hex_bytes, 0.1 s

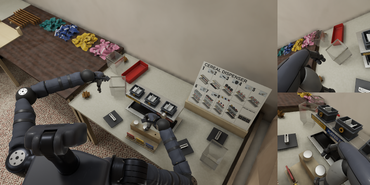R -15 1197 696, -42 91 1, 3 0 100, 58, tips 15 11 125, 23 83 126, 7 83 125, -10 40 66, -21 39 59. L -284 1029 887, 0 100 0, -16 0 -99, 77, tips 15 -1 124, 24 -92 126, 6 -93 126, -10 -40 66, -22 -39 59. Base. Camera 1337, -4 78 62, 100 5 0

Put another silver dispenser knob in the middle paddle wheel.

7F87F78088008008007418008358008007D38008007CA80080080080080080080080080080080080080033D800800800800800800800800800800800800800800800800800800
